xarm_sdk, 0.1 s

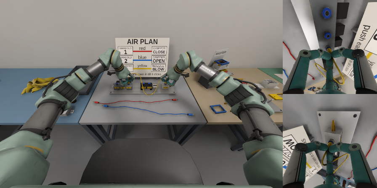R 652 -184 76, 36 23 -90, -82 54 -19, 7, tips 0 -15 133, 7 2 129, -11 6 131. L 653 98 78, 30 -22 -93, 86 48 17, 5, tips 0 13 131, 5 -3 128, -11 -7 132. Base. Head 0 46. Camera 102 0 517, 69 0 -72, 0 -100 0
right.set_servo_cartesian([652.4, -184.0, 76.5, -168.0, 22.5, -118.5])
right.set_gripper_position(40)
right.move_thumb(0.0, -14.5, 132.9)
right.move_index(6.6, 2.1, 129.4)
right.move_middle(-10.9, 6.1, 131.0)
left.set_servo_cartesian([653.3, 98.2, 77.9, 169.5, 19.4, 115.4])
left.set_gripper_position(27)
left.move_thumb(0.0, 12.6, 131.2)
left.move_index(4.8, -2.5, 127.7)
left.move_middle(-10.7, -7.0, 131.6)
base.move(0.0, 0.0, 0.0)
head.move(0.0, 46.0)

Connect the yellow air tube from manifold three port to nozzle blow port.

right.set_servo_cartesian([652.4, -184.3, 69.9, -168.7, 21.9, -118.9])
right.set_gripper_position(0)
right.move_thumb(0.0, -9.5, 128.9)
right.move_index(5.6, 3.2, 128.4)
right.move_middle(-4.9, 3.1, 128.0)
left.set_servo_cartesian([652.3, 99.1, 71.4, 170.2, 18.6, 115.7])
left.set_gripper_position(0)
left.move_thumb(0.0, 10.5, 130.2)
left.move_index(3.8, -2.5, 127.7)
left.move_middle(-7.7, -5.0, 130.6)
